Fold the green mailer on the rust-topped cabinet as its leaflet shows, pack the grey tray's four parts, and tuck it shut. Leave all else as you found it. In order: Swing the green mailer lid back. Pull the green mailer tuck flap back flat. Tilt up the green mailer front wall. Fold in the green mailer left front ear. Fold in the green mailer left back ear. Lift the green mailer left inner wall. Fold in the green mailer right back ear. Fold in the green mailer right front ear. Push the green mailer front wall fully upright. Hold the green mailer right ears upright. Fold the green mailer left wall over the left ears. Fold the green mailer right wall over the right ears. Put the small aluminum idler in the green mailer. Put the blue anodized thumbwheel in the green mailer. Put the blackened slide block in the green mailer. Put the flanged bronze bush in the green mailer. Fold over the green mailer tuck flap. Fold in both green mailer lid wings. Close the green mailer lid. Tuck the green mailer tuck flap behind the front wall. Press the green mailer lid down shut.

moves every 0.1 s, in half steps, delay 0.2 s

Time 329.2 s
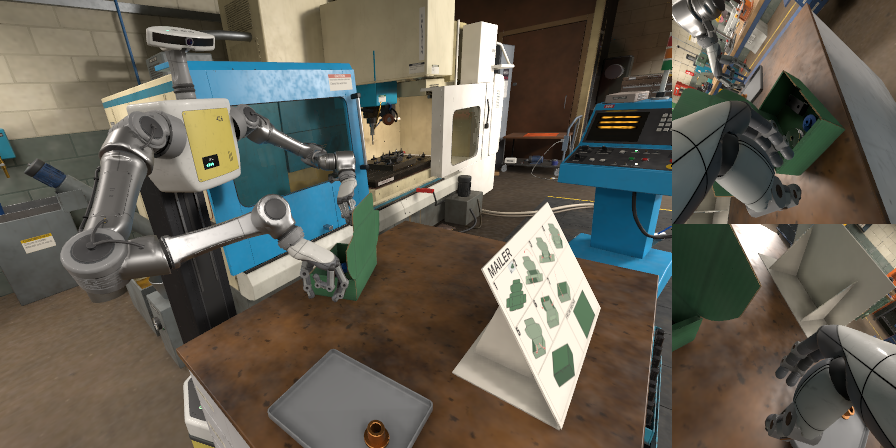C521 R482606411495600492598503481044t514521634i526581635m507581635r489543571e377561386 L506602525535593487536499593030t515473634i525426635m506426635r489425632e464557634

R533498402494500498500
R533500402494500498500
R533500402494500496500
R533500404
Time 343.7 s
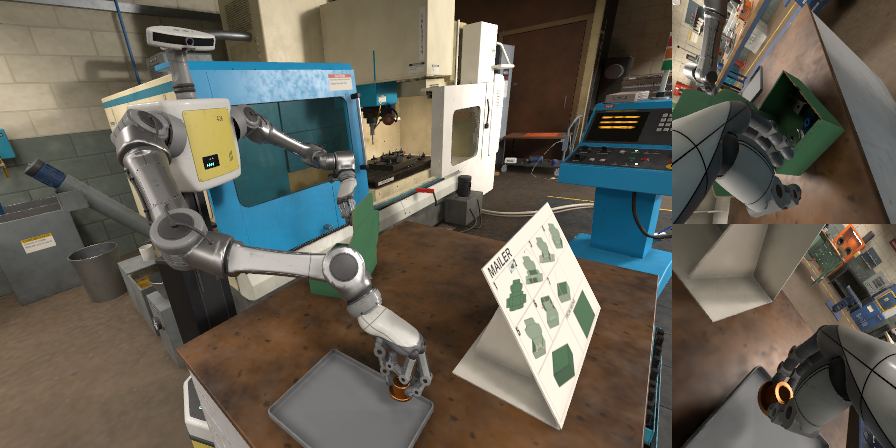C521 R517618357493598483587498451021t516533634i526569635m506570635r489546560e413558398 L506602525535593487536499593030t515473634i525426635m506426635r489425632e464557634

Rt501526490
R494492506t501525491
R478464528500490500500t501525491
R458438554500478500500t501525491 L496498502
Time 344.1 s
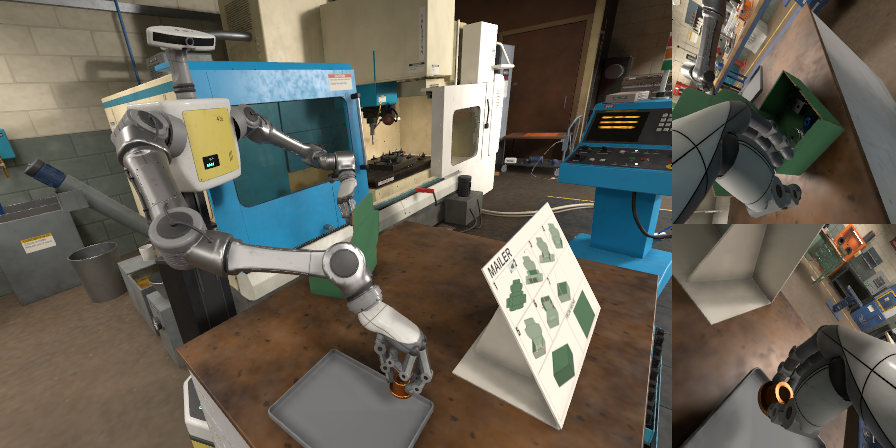C521 R517618357492598483587498451021t516533634i525569635m506570635r489546560e413557398 L506602525535593487536499593030t515473634i525426635m506426635r489425632e464557634

R444438574500470500500t501525491
R437460584502468502500t501525491
R435480590502466502500t501525491e428494468
R433494592502462502500t501525491
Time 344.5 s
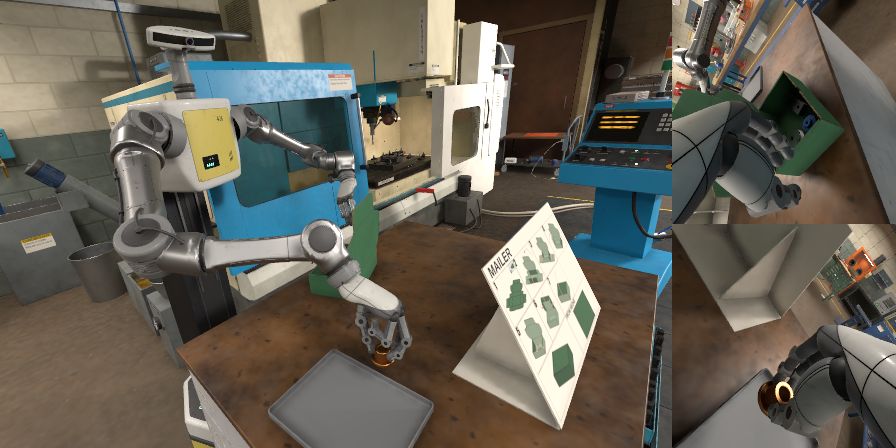C521 R509608369496598481594497466021t516533634i525569635m506570635r489546560e400557391 L505602525535593487536499593030t515473634i525426635m506426635r489425632e464557634

R431500594502462502500t501525491
R429498594502462502500t500525491
R429498596502462502500t500525491
R431498594504462502500t500525491
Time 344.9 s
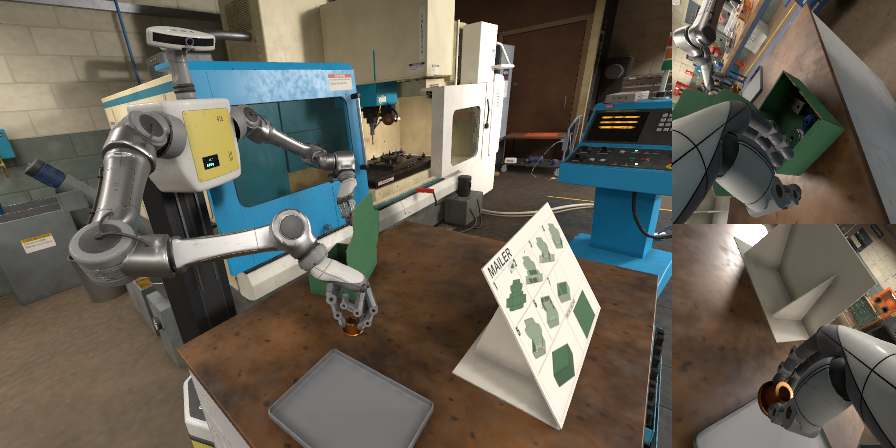C521 R495606388500598480600498492021t516533634i525569635m506570635r489546560e384556385 L506602525535593487536499593030t515473634i525426635m506426635r489425632e464557634

R445500594504462502500t500525491
R459500592502460500500t500525491
R469500588502460500500t500525491
R471498588502458502500t500525491
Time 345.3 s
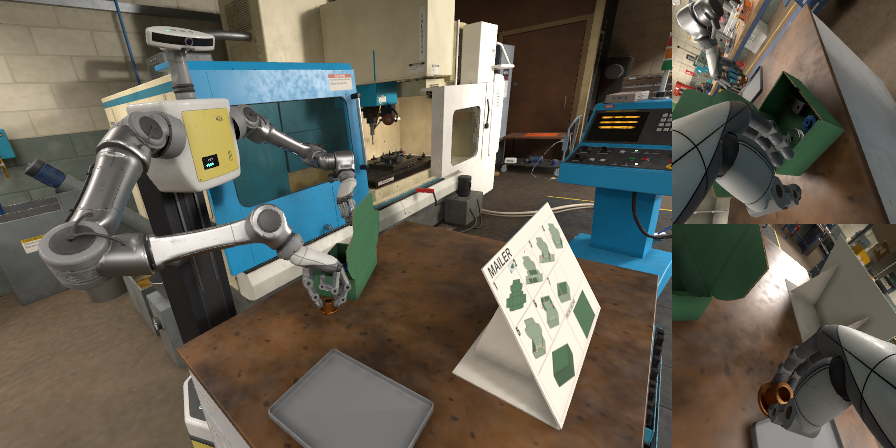C521 R484606404505598482599498515021t516533634i525569635m506570635r489546560e373555382 L505602525535593487536499593030t515473634i525426635m506426635r489425632e464557634

R473496590502458502500t500525491
R475498590502458500500t500525491
R489500586502460500500t500525491
R509498584502460500500t499525491
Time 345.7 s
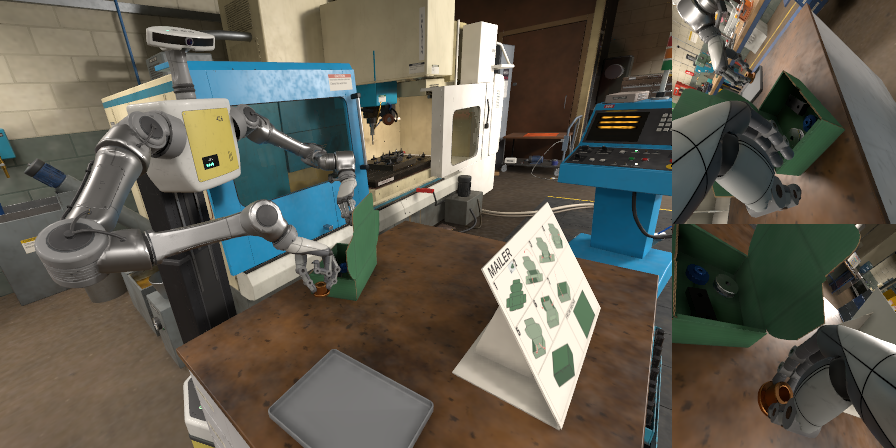C521 R478606425510598484588499547021t516533634i525569635m506570635r489546560e372553381 L506602525535593487536499593030t515473634i525426635m506426635r489425632e464557634

R533498582502460500500t499525491
R549500580502458500500t499525491
R557500580500458500500t499525491
R555500580500460500500t499525491
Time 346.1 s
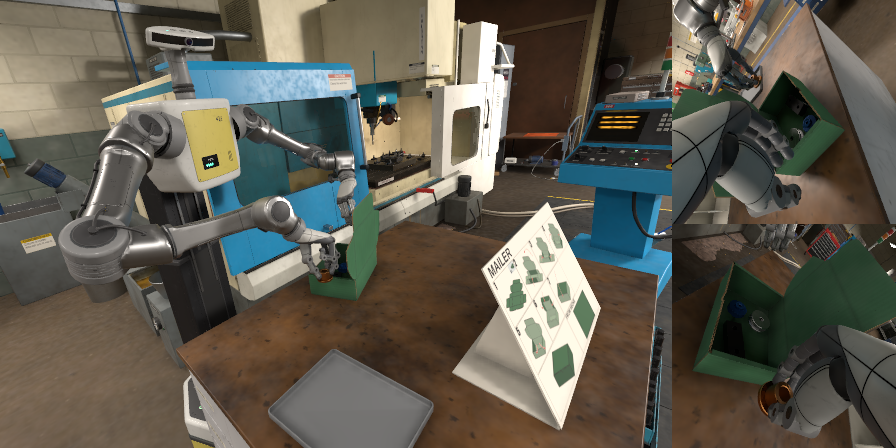C521 R481607442514598488571498570021t516533634i525569635m506570635r489546560e381553382 L506602525535593487536499593030t515473634i525426635m506426635r489425632e464557634

R553506580502464500500t499525491
R548516576502468500500t499525491
R536544562502480500500t499525491
R520572546t499525491
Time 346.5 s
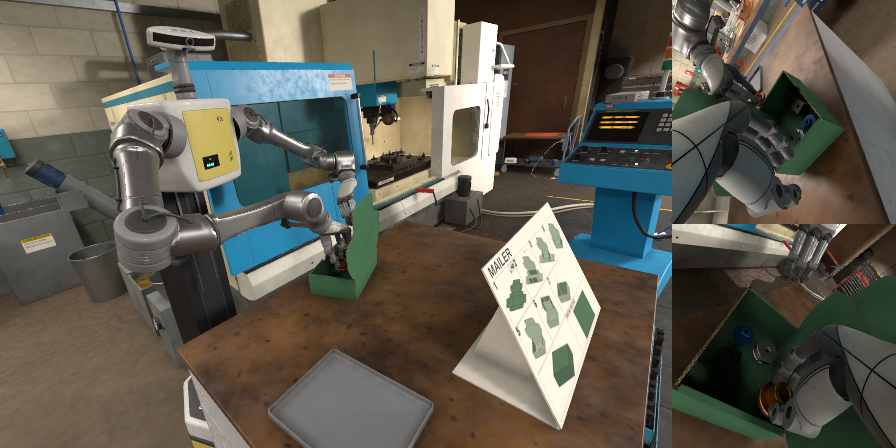C521 R493609459516598492549499587021t516533634i525569635m506570635r489546560e401552388 L506602525535593487536499593030t515473634i525426635m506426635r489425632e464557634

R506584526t498525491
R500578508t498525491
R496558498t498525491
R496536498t498525491
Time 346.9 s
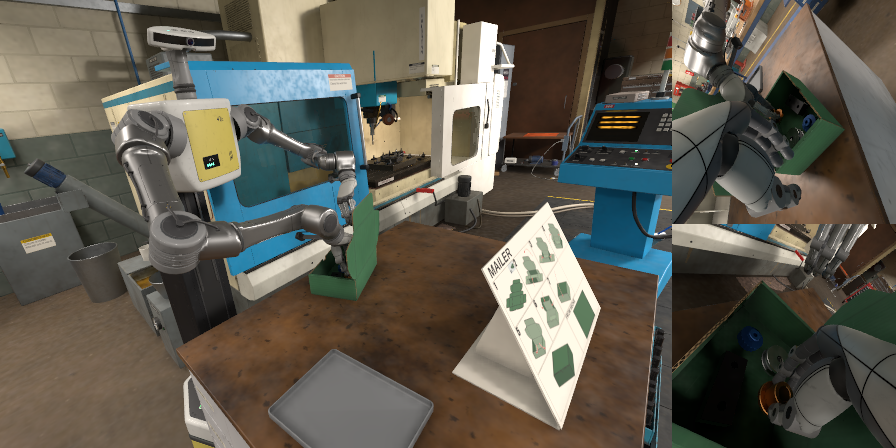C521 R498622467516598494544499590021t516532634i525569635m506570635r489546560e410558397 L506602526535593487536499593030t515473634i525426635m506426635r489425632e464557634

R496516500t498525491
Rt498525491
Rt498525491
Rt498525491
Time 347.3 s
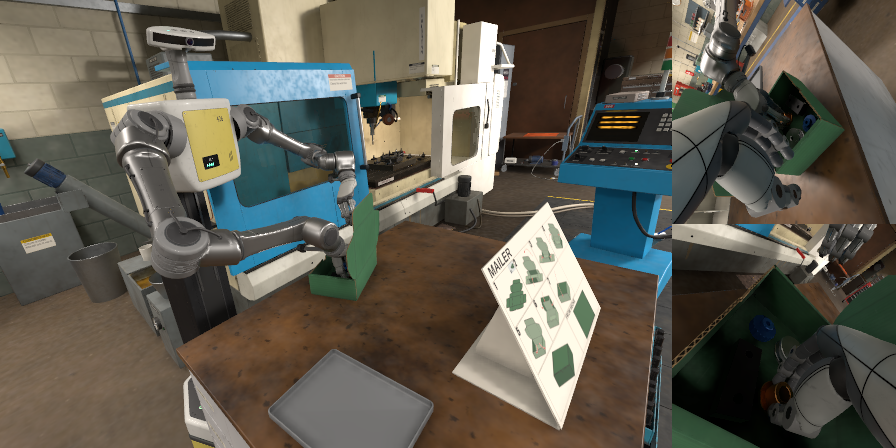C521 R498631467517598494544498590021t516532634i525569635m506569635r489546560e409563400 L506602526535593487536499593030t515473634i525426635m506426635r489425632e464557634

Rt498519494i499490497m500491496
Rt499507498i500497499m500497499
Rt500499500i500501500m500501500
hold
Ri499501500m500501500
Rt500500499
Rt500498500i500503500m500503500
Rt499493500i500507500m500507500r500499503
Ri500507500m500507500r500499506
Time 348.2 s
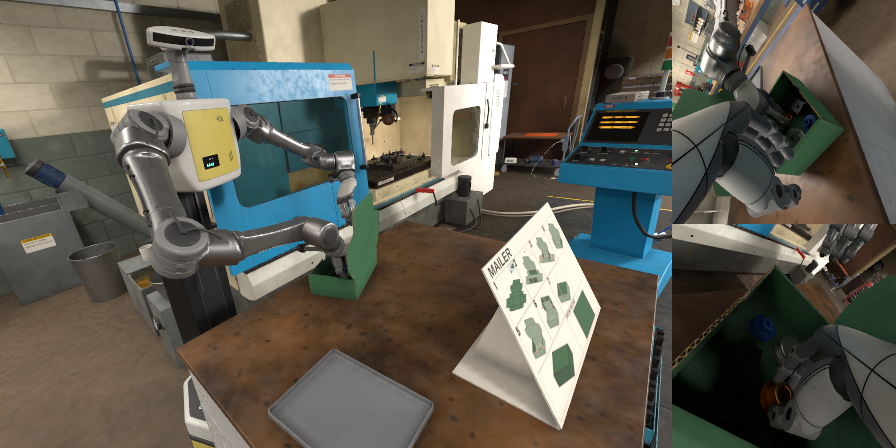C521 R498631467517598494544498590026t515530633i525571635m506572636r489546560e408563400 L506602526535593487536499593030t515473634i525426635m506426635r489425632e464557634

Ri500504500m501504500r500499506
Rr500499506
Rr500499505
R498494500r500499504
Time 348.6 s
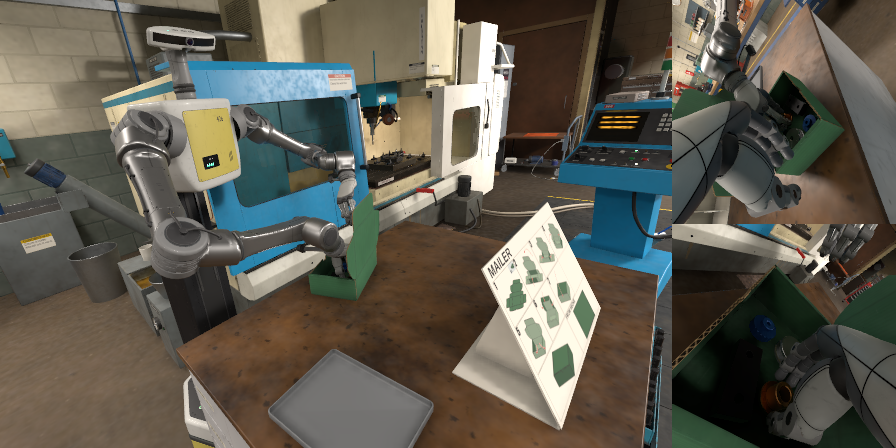C521 R497631467517598494544498590039t514523634i525578635m506579636r489545566e408563400 L506602526535593487536499593030t515473634i525426635m506426635r489425632e464557634

R498472500
R498446498
R498422498
R496410496
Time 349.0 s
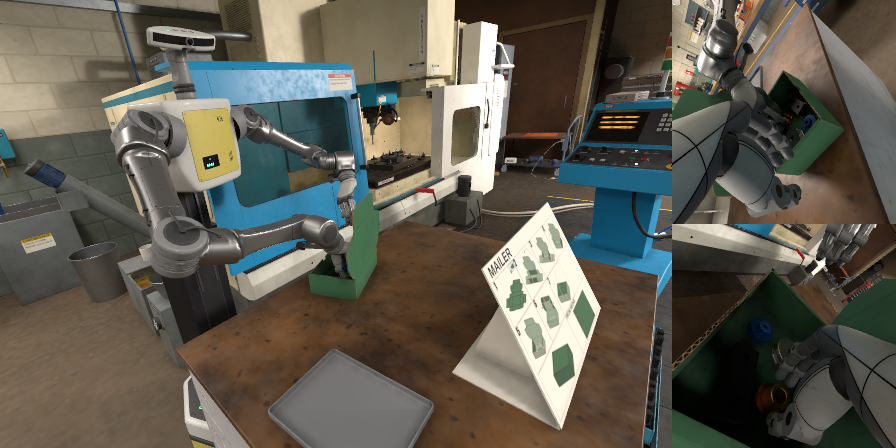C521 R498627467517598494544498590040t514523634i525578635m507579635r489544571e409562399 L506602526535593487536499593030t515473634i525426635m506426635r489425632e464557634

R484412476
R466426452500500500500
R450450440
R438470442
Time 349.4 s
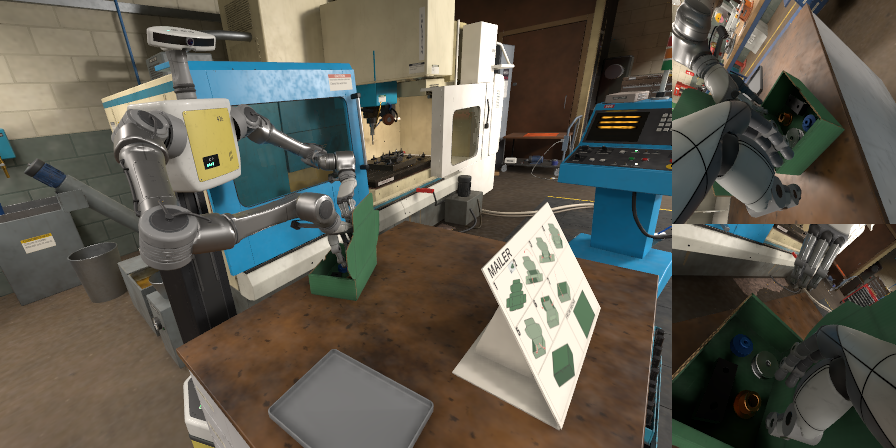C521 R496610464517598493544498590040t514523634i525578635m507579635r489544571e408554393 L506602526535593487536499593030t515473634i525426635m506426635r489425632e464557634

R434482444
R434484444e436454458
R434482444
R434482444
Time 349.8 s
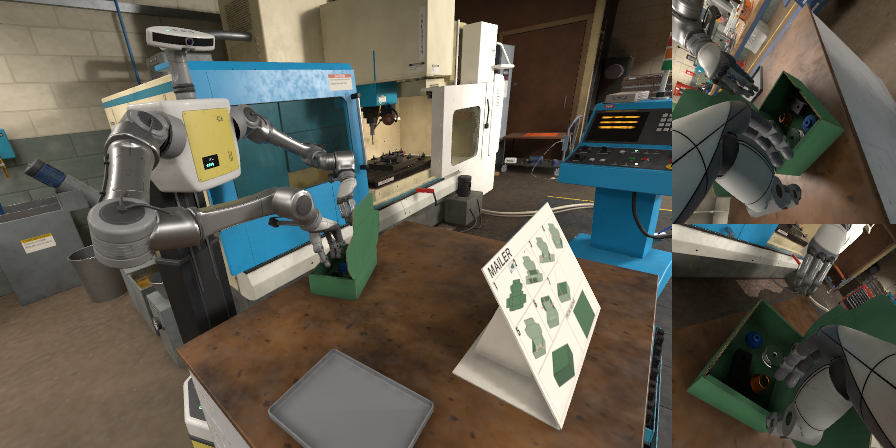C521 R485604453518598494544498590040t514523634i525578635m507579635r489544571e396546383 L506602525535593487536499593030t515473634i525426635m506426635r489425632e464557634

R434482444
R438484448
R460490468
R484496488
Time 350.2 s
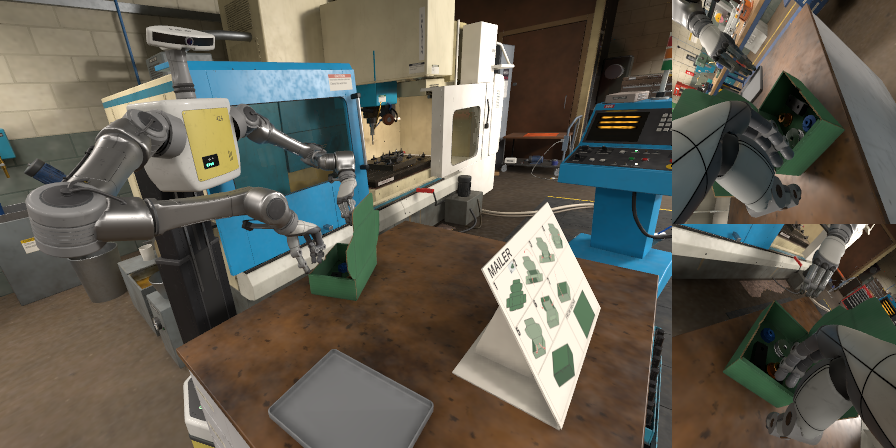C521 R472600441518598493544498590040t514523634i525578635m507579635r489544571e381535375 L506602525535593487536499593030t515473634i525426635m506426635r489425632e464557634

hold
hold
hold
hold
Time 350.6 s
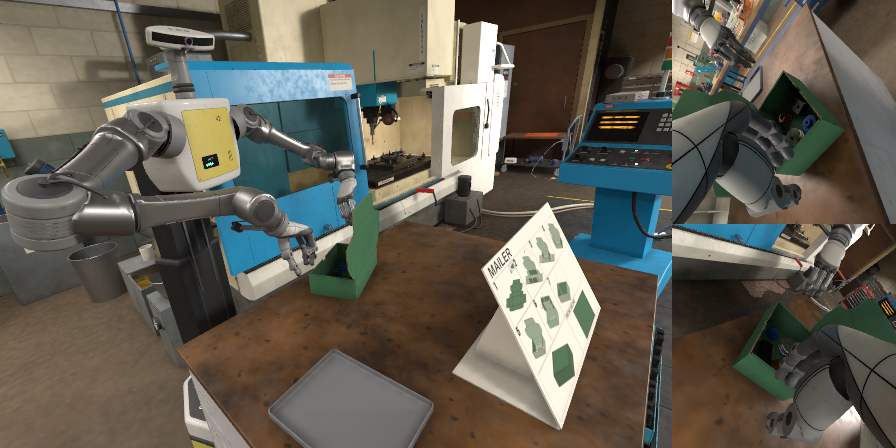C521 R467599437517598494544498590040t514523634i525578635m507579635r489544571e376530373 L506602525535593487536499593030t515473634i525426635m506426635r489425632e464557634

Rt500499501i500502501
Rt499493502i500510502m500505501r500499505
Rt497481502i500520502m500516502r499500526
Rt496474499i500528499m500523501r498529553
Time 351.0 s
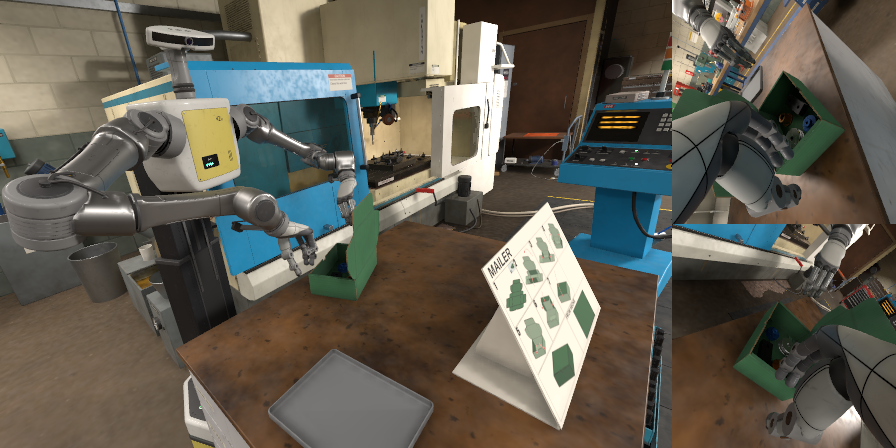C521 R467599437517598494544498590042t514522634i525580636m507579636r489544571e376530373 L506602525535593487536499593030t515473634i525426635m506426635r489425632e464557634

Rt496476497i499519498m499523499r499559552
Ri499512497m499518498r501558529
Rr501535505
Rr501517498
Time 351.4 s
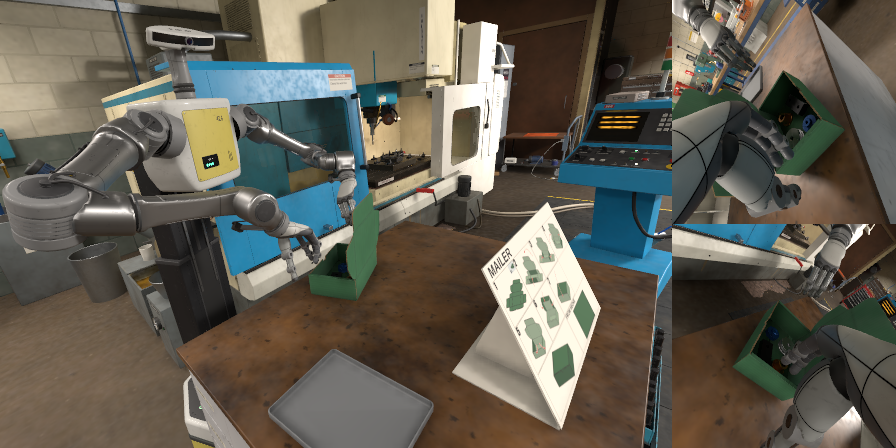C521 R467599437517598494544498590093t510496634i525608636m507602637r487571627e376530373 L506602525535593487536499593030t515473634i525426635m506426635r489425632e464557634

Rr500510498
R502498498504506502500t501506501i500494501m500497500r500497499 L498490496496492502500
R508496494514518504500t501509501i500491501m500493500r500490500 L496478488492480502500
R514496490522526506500t502511500i500489500m500490500r500488500 L492468480488470504500
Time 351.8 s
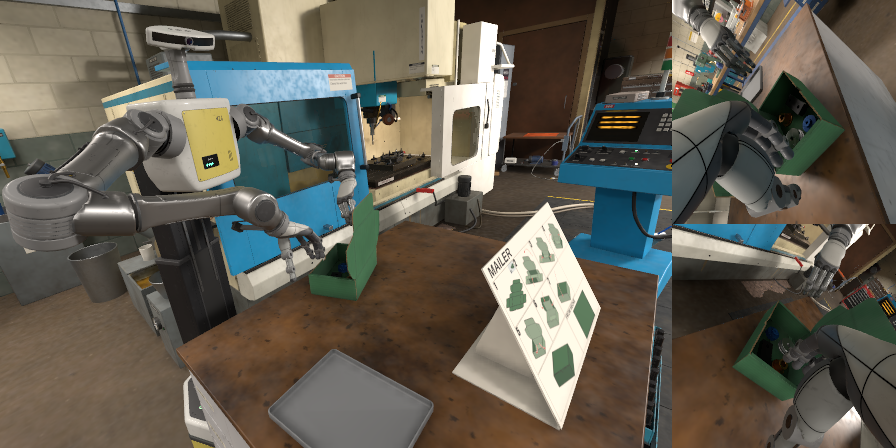C521 R467599437517598494544498590104t509490633i525612635m506612635r489611631e376530373 L506602525535593487536499593030t515473634i525426635m506426635r489425632e464557634

R514496488524528506500t502510500i500490500m500489500r500489500 L490464476488466504500
R514496486524528506500t502510500i500490500m500490500r500490500 L492464476488466504500
R514498486524528506500t502510500i500490500m500490500r500490500 L492464476486466504500
R516498488524528506500t502511500i500490500m500490500r500490500 L492466478486466504500
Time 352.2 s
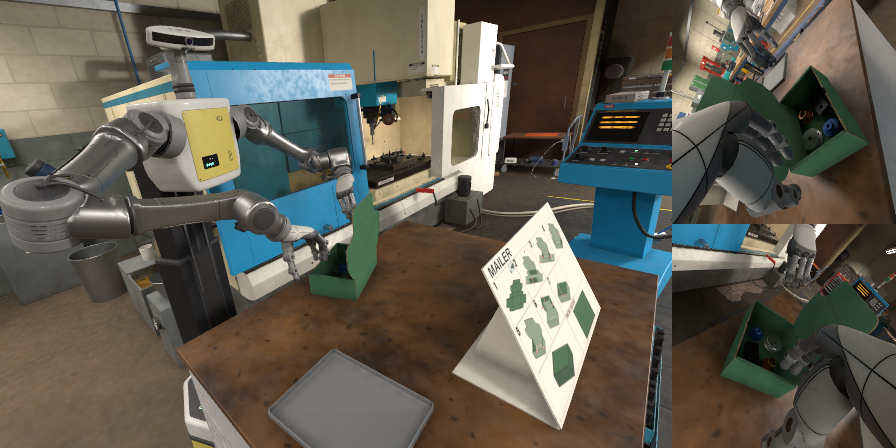C521 R470599435513599504558489581081t511503634i524599636m506601635r489597631e374531373 L505597522535593487518507598030t515473634i525426635m506426635r489425632e461563632

R514498490524528506500t502511500i500490500m500489500r500489500 L492466478486466504500
R514498488524528506500t502510500i500490500m500489500r500490500 L492464478488466504500
R514498488524528506500t501509500i500495500m500489500r500495500 L494464478488464504500
R514496488524528506500t500502500i500495500m500495500r500497500 L494464478488466504500
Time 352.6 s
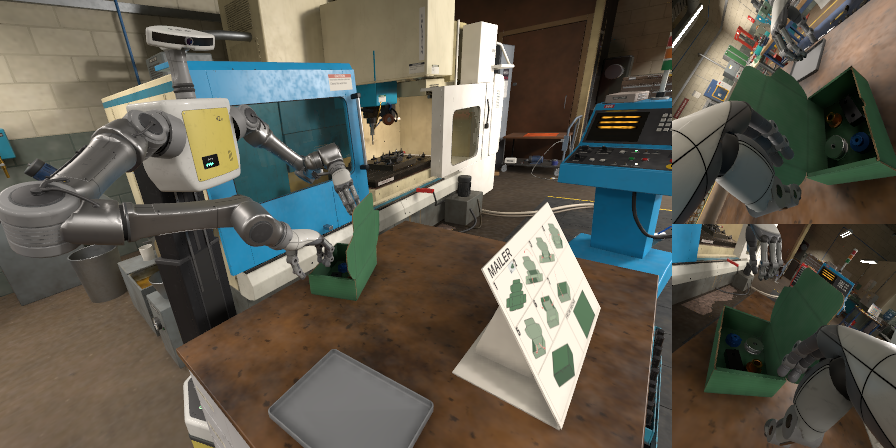C521 R473598433510597522576479562051t513518634i524584636m506586636r489582631e372533373 L503588516534593486490518598030t515473634i525426635m506426635r489425632e456572626

R512498488524528508500t500502500i500496500m500496500 L492464478486466504500
R512498488522528508500m500499500 L492464480486466504500
R514498490522528506500t501511498i500494499m500496499 L492466480488466504500
R514498490524528506500t500501500i500499500m500499500 L492464478488466504500
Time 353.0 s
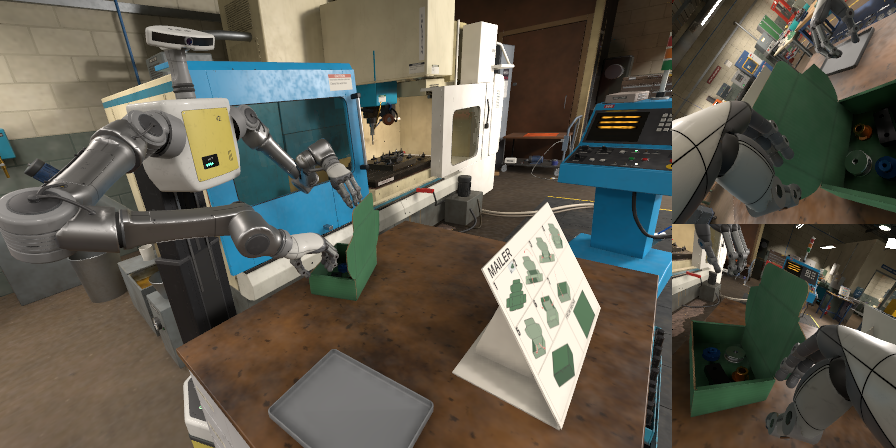C521 R477598430510593537588474541039t514523634i524577636m506578636r489578631e369536374 L502581511534593486465526590030t515473634i525426635m506426635r489425632e453581615

R512498490524528506500 L492464478488466504500
R512498488522528506500t499496501 L492466478488466504500
R512498490522528506500 L492466478488466504500
R512498490524528506500 L492464478488466504500
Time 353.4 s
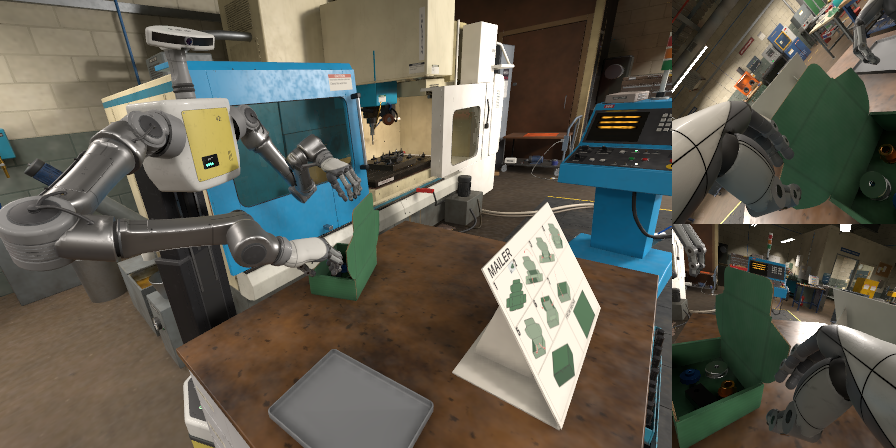C521 R480598428514586550595474518035t514525634i524576636m506576635r489577631e367540375 L501574507534593486443532575030t515473634i525426635m506426635r489425632e450588600

R514498492524528506500 L494464478490466504500
R512500492524528506500 L494466478490466504500
R512500492522528506500 L494466478488466504500e509496422
R512500492522530506500 L496468472490468504500e526482432
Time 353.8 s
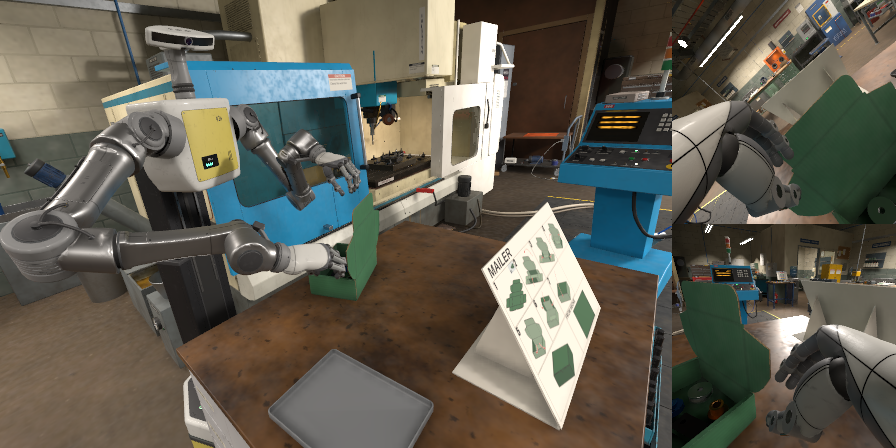C521 R483597426521577560597478494035t514525634i524576636m506576635r489577631e363547378 L500567502534593486425536555030t515473634i525426635m506426635r489425632e450592584

R512498494524530506500 L504472460494474508500e538472432
R512500494524528506500 L514480440500484510500e550458432
R512500492524528506500 L527490418504494514500e572438442
R514498492522528506500 L535498406506498518500e588420455
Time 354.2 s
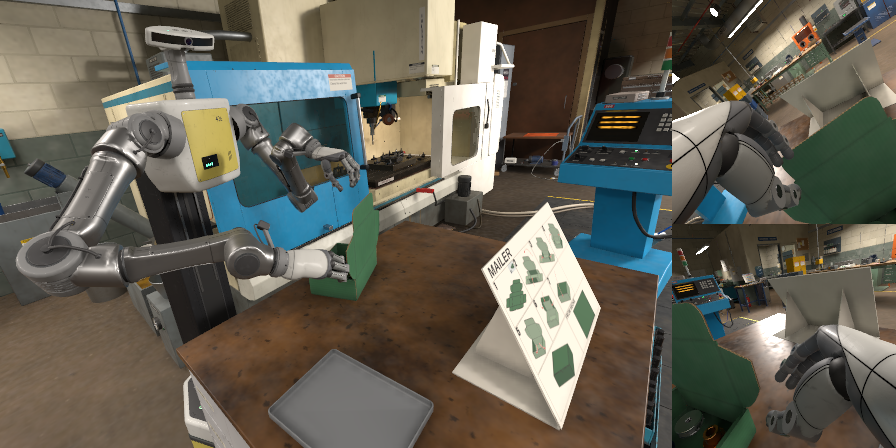C521 R486597424531567568594486470035t514525634i524576636m506576635r489577631e359559384 L501561494532594487413535536030t515473634i525426635m506426635r489425632e454589569

R512500494522528506500 L537500404508500518500e588410457
R508498496518522506500 L528498426506500514500e564426466
R502498500510512502500 L512496466e530462486
L500496494498502502500
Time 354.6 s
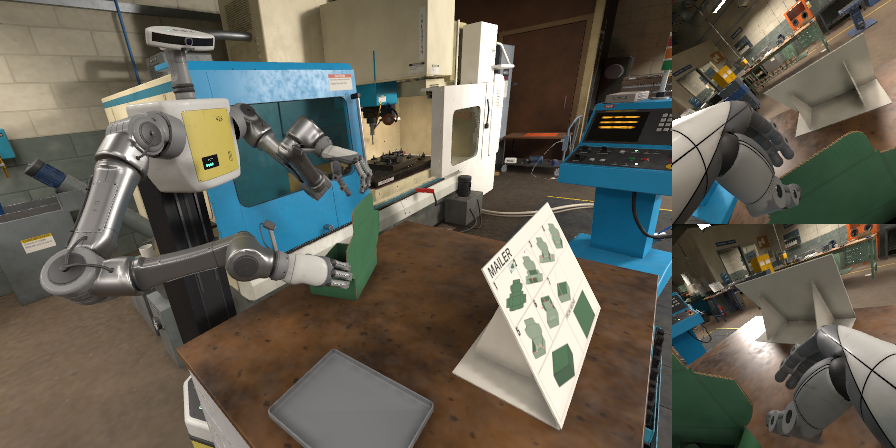C521 R490597422541557571587498451035t514525634i524576636m506576635r489577631e358571393 L508561474521597493409522535030t515473634i525426635m506426635r489425632e470574558

hold
hold
hold
hold
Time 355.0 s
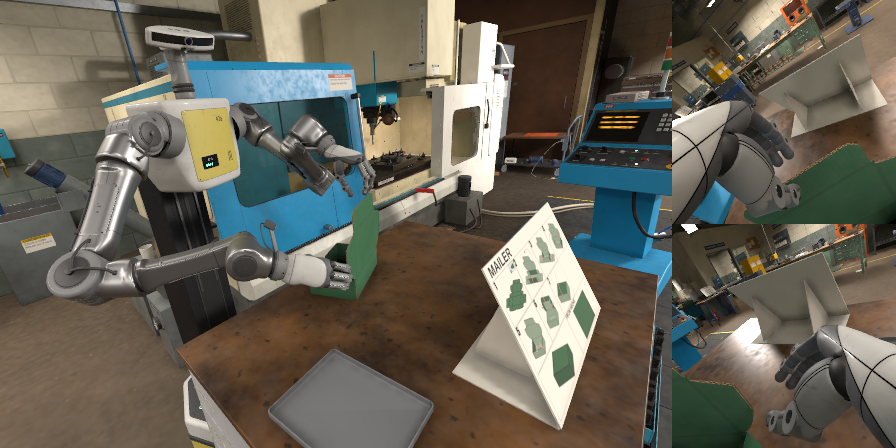C521 R490596422543555571585500448035t514525634i524576636m506576635r489577631e357574396 L508560472519598493409521535030t515473634i525426635m506426635r489425632e474569555

R502498502 L502500504
hold
L500498504
hold
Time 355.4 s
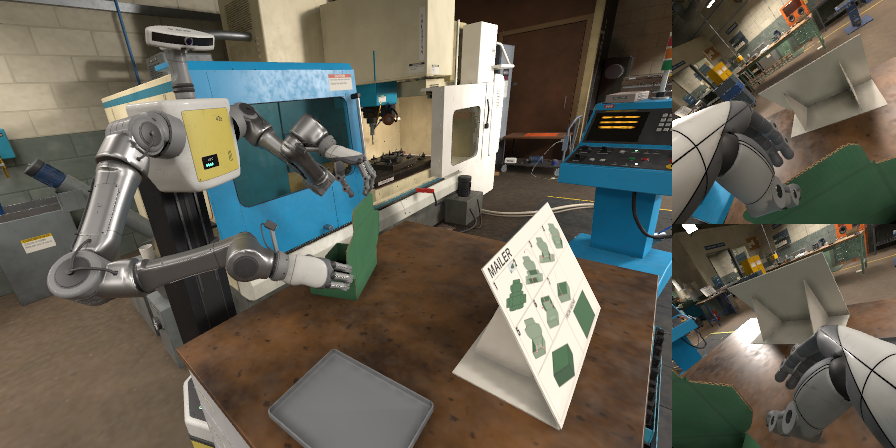C521 R490597421543555571585500448035t514525634i524576636m506576635r489577631e357574396 L509561472519598493409521535030t515473634i525426635m506426635r489425632e474569556

hold
L500518500e506498514
L504540498e504504522
L508550500
L508546500
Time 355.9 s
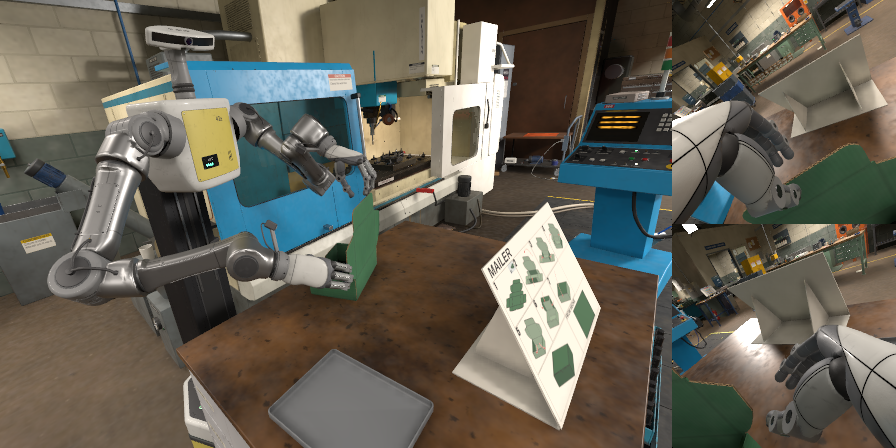C521 R490597422543555571585500448035t514525634i524576636m506576635r489577631e358574396 L509561472519598492409521536030t515473634i525426635m506426635r489425632e474569557

L502528502
L498508502
hold
hold
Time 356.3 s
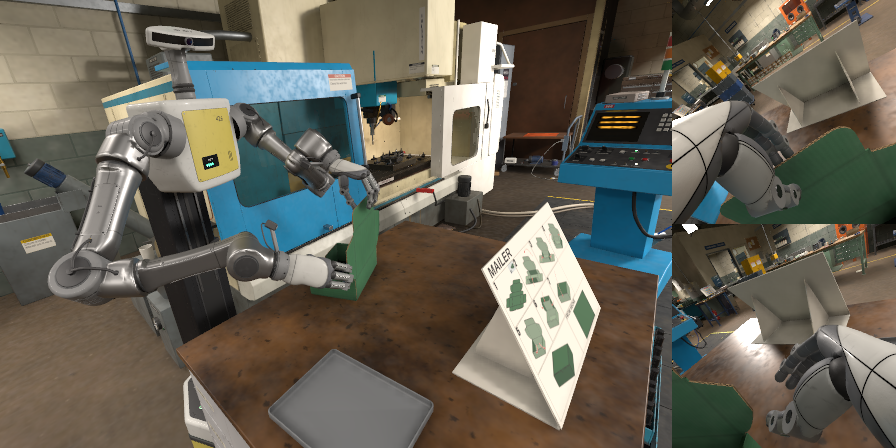C521 R490597422543556571585500448035t514525634i524576636m506576635r489577631e358575396 L511571471519598493409520535030t515473634i525426635m506426635r489425632e473572560

hold
hold
hold
L498496504
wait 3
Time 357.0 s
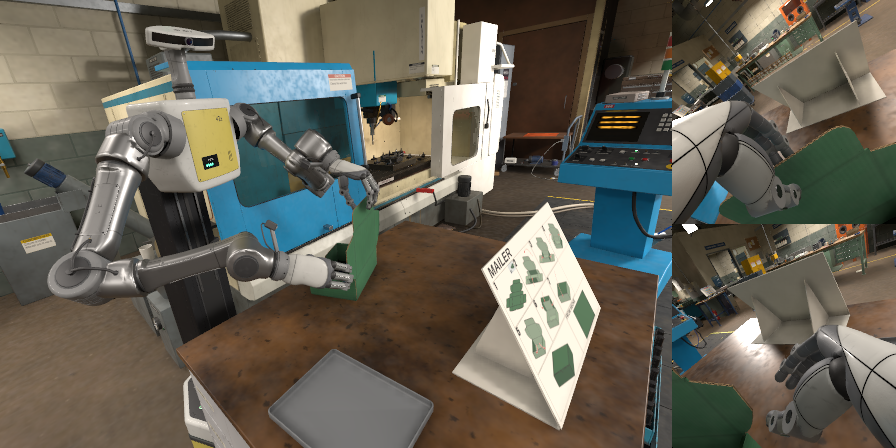C521 R490597422543555571585500448035t514525634i524576636m506576635r489577631e358575396 L510571471519598493409521535030t515473634i525426635m506426635r489425632e472572560

Lt500497500i500503500m500504500r500504500
Lt501496500i500504500m500505500r500506500
Li500505500m500505500r500506500
Lt501496500i500505500m500505500r500506500
Li500505500m500505500r500506500
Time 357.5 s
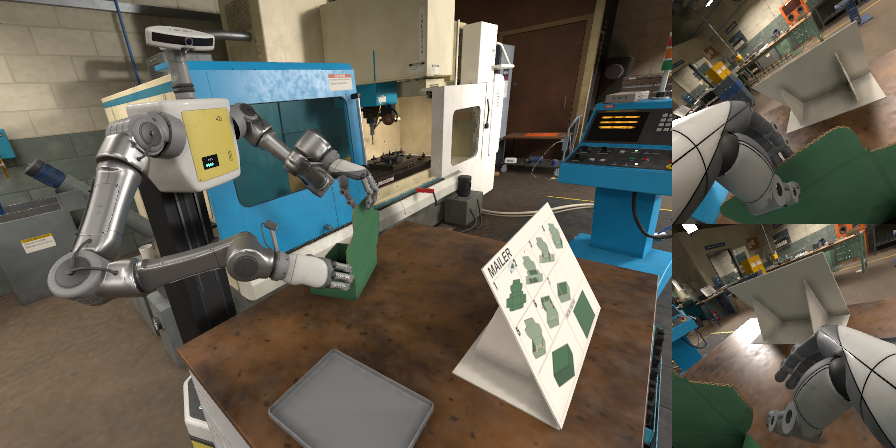C521 R490597422543555571585500448035t514525634i524576636m506576635r489577631e358575396 L510571471519598493409521535023t515470634i525430635m506430636r489430632e472572560

Lt500497500i500505500m500506500r500506500
Lt500497501i500505500m500506500r500506499
Lt501497501i500505500m500506500r500506499
Lt501495500i500505500m500506500r500506500
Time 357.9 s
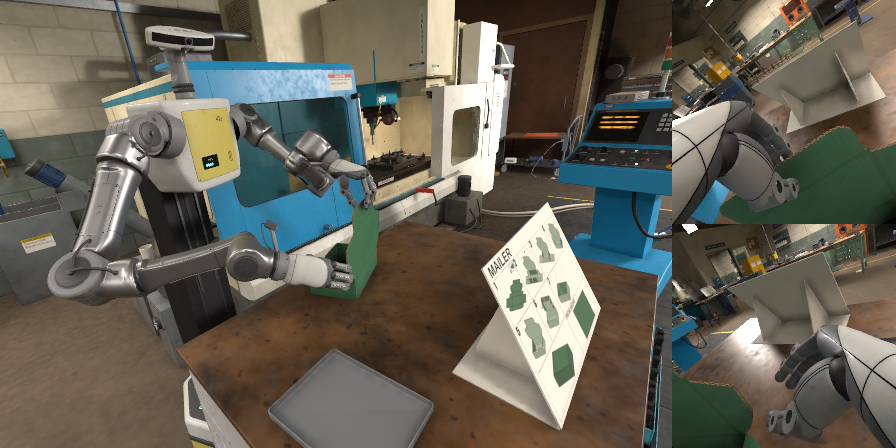C521 R490597422543555571585500448035t514525634i524576636m506576635r489577631e358575396 L510571471519598493409521535013t516466634i525436635m506437636r489438632e472572560

Lt501494500i500505500m500505500
Lt501494500i500505500
Lt500498499i500502499m500501499
Lt501493497i499503498m500503498r500503499
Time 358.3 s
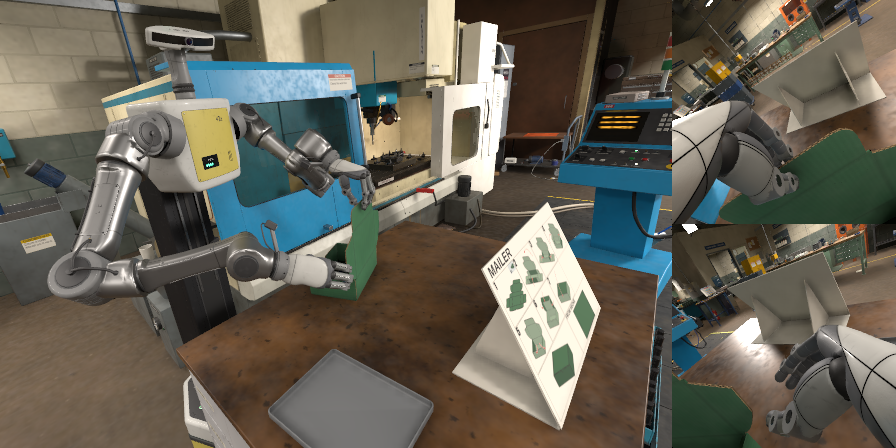C521 R490597422543555571585500448035t514525634i524576636m506576635r489577631e358575396 L510571471519598493409521536002t517461635i525442636m506444636r489443632e472572560

Lt501486495i498505497m500505497r500504498
Lt502482493i498507497m500505497
Lt501483494
Lt501484494m499505498
Lt501484495
Lt501484495
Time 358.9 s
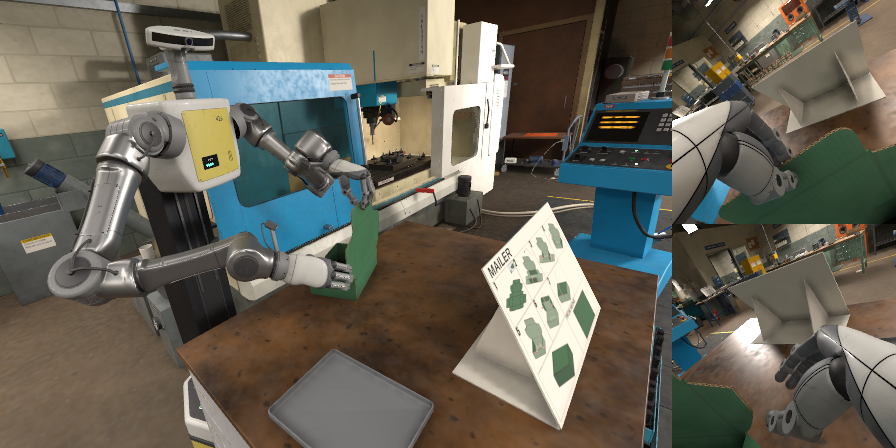C521 R490597422543555571585500448035t514525634i524576636m506576635r489577631e358575396 L510571471519598493409521536000t517459634i524444634m506444635r489444632e472572560

Lt501484494
Lt501484494
L492500506496500492500t501484494m500506497
L482504510492500480500t501484494
R498498504 L474508514488500470500t500484494r500504498
L474512514486498466500t500485494
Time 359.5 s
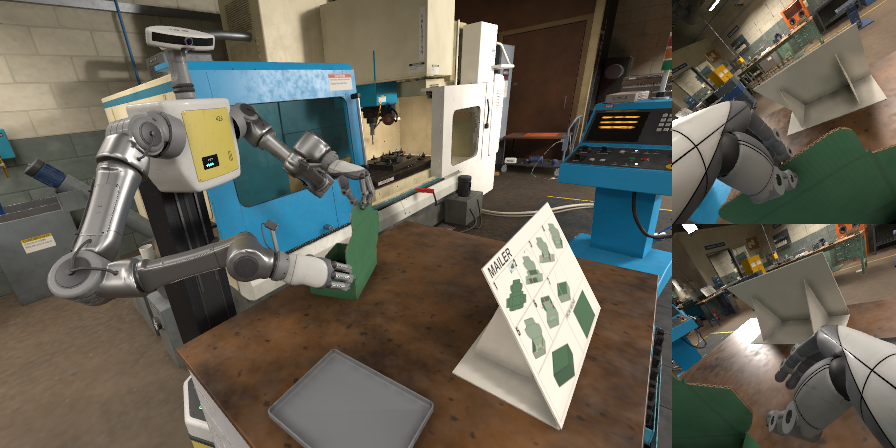C521 R490597422543555571585500448035t514525634i524576636m506576635r489577631e358575396 L510571471523597491410525536000t517459634i524444634m506444635r489444632e472572561

L474516514486498466500t500485494
L476518512486500468500t500485495i499506498e480524542
L480522512486500468500t500485495e482520542
L484526510486500468500t500485495e482520538
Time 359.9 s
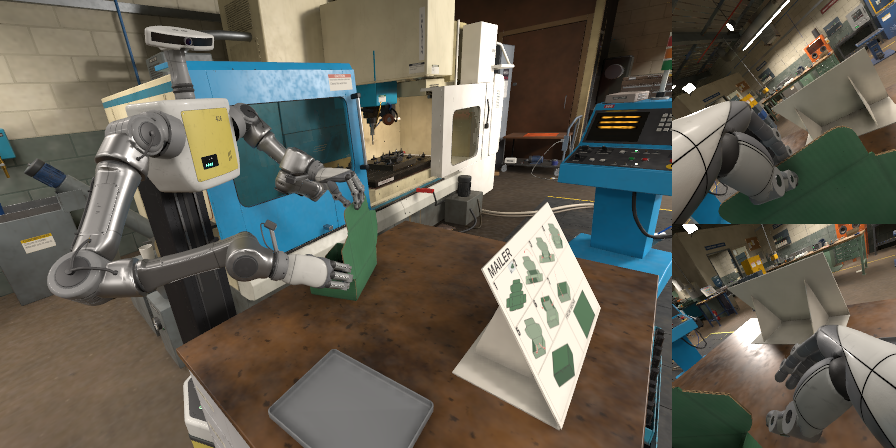C521 R490597422543555571585499448035t514525634i524576636m506576635r489577631e358575396 L506572473543589484417546532000t517459634i524444634m506444635r489443632e468578569

L490530506486500466500t499487495i499508497e480518536
L496534504486500468500t501486495r500504498e482516532
L502540502486498468500t501487495e484512526
L506544500486498468500t501488496
